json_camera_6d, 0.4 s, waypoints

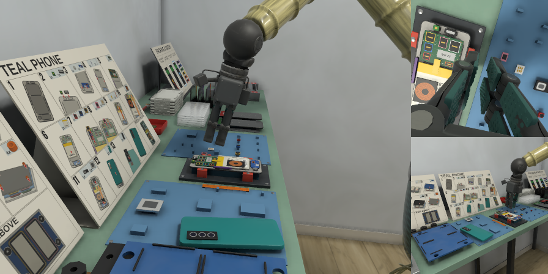R 25 -5 816, -25 90 35, 12 -33 94, 15. Camera 338, 4 -94 -34
{"arm": {"position": [0.025, -0.005, 0.816], "rotation": [-0.961, -0.275, 0.028, 0.121, -0.328, 0.937], "gripper": 0.015}}

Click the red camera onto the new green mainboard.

{"arm": {"position": [0.070, -0.032, 0.938], "rotation": [-0.962, -0.274, 0.017, 0.111, -0.333, 0.936], "gripper": 0.015}}
